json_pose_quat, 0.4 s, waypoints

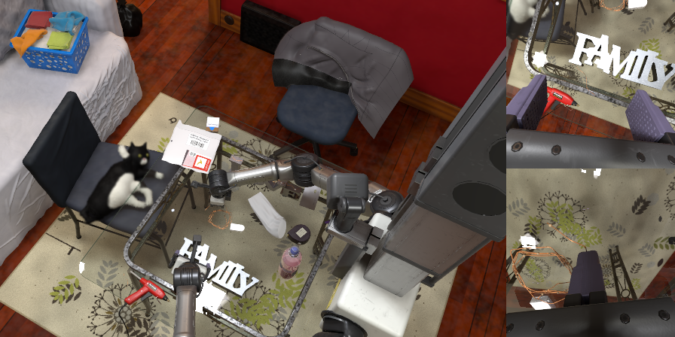R 618 -183 771, 0 -1 -100, 36 -93 0, 0. L 525 157 1031, 29 -49 -82, -96 -15 -24, 94. Base. Camera 192 546 2482, 19 -47 -86, -89 -46 6
{"right": {"position": [0.618, -0.183, 0.771], "rotation": [0.003, 0.983, 0.181, -0.002], "gripper": 0.000}, "left": {"position": [0.525, 0.157, 1.031], "rotation": [0.089, 0.703, -0.645, 0.286], "gripper": 0.094}, "base": [0.000, 0.000, 0.000]}

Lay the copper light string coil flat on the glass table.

{"right": {"position": [0.623, -0.163, 0.771], "rotation": [0.002, 0.868, 0.497, -0.002]}}
